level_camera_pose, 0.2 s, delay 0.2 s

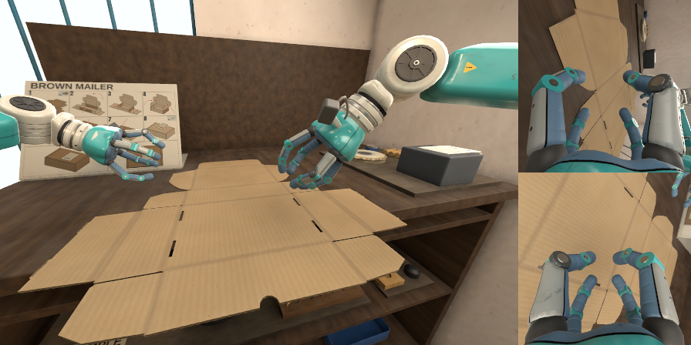R 63 122 310, -65 75 10, 3 -11 99, 34, tips 0 -24 123, 23 0 122, 0 23 122, -24 0 122. L -252 128 425, 83 46 31, 20 -77 60, 65, tips 0 39 123, 39 0 123, 0 -39 123, -39 0 123. Base. Head -5 21. Camera 203, 0 35 94, 100 0 0
R516531328435575510503489599034t500500500i500500500m500500500r500500500 L437532356583546531520423560065t500500500i500500500m500500500r500500500 B500500500 E500500

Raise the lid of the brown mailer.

R506528301420560508480461590039t500498501i503500501m500503501r497500501 L432533364590496544475414544066i501500500m500499500r499500500
